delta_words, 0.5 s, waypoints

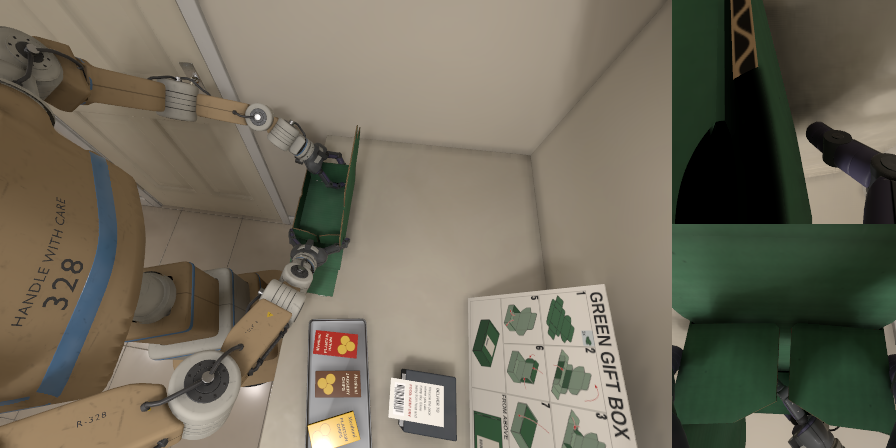R -80 799 323, 15 67 73, -98 1 20, 126, tips 0 -80 142, 0 81 142. L -10 810 527, 67 74 -11, 28 -11 95, 32, tips 0 25 146, 0 -24 146. Base. Camera 1670, -4 91 41, 100 4 0

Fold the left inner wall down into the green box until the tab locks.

R right 0 tipaway 0t500501500i500501500 L down 3 away 1 tipaway 0 close 1t500500500i500501500 B500500500
